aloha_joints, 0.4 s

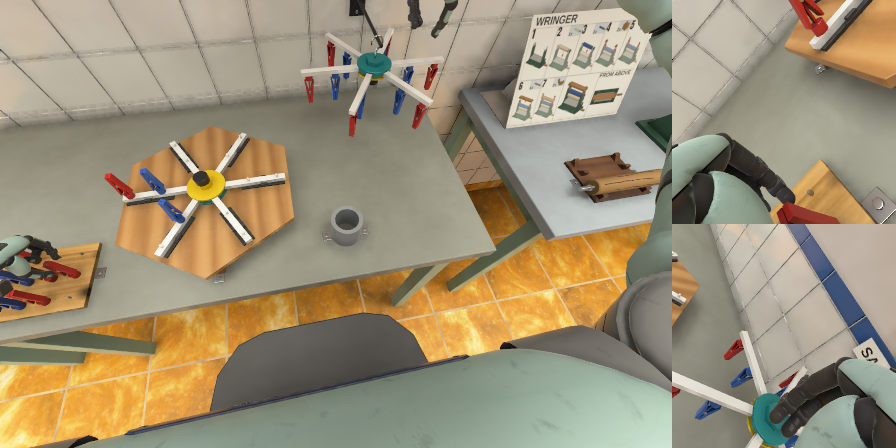R joints 78 69 -47 85 117 -86 24, 581 -265 352, 0 0 -100, 82 57 0, 26, tips 13 20 105, 18 59 105, 3 59 105. L joints -10 55 16 105 76 -71 20, 391 498 73, 0 0 -100, -100 1 0, 13, tips 13 -22 104, 13 -57 105, 6 -37 62. Torso joints 279. Base. Camera 106 -13 588, 47 -11 -88, -19 -98 2
[-0.170, 0.955, 0.283, 1.841, 1.335, -1.240, 0.353, 0.16, 0.013, -0.022, 0.104, 0.013, -0.057, 0.105, 0.006, -0.037, 0.062, 1.360, 1.197, -0.814, 1.476, 2.038, -1.499, 0.414, 0.32, 0.013, 0.020, 0.105, 0.018, 0.059, 0.105, 0.003, 0.059, 0.105, 0.279, 0.000, 0.000, 0.000]

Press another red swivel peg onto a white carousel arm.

[-0.171, 0.950, 0.280, 1.841, 1.327, -1.235, 0.350, 0.08, 0.013, -0.027, 0.104, 0.013, -0.053, 0.105, 0.006, -0.037, 0.062, 1.360, 1.197, -0.814, 1.476, 2.038, -1.499, 0.415, 0.32, 0.013, 0.020, 0.105, 0.018, 0.059, 0.105, 0.003, 0.059, 0.105, 0.278, 0.000, 0.000, 0.000]
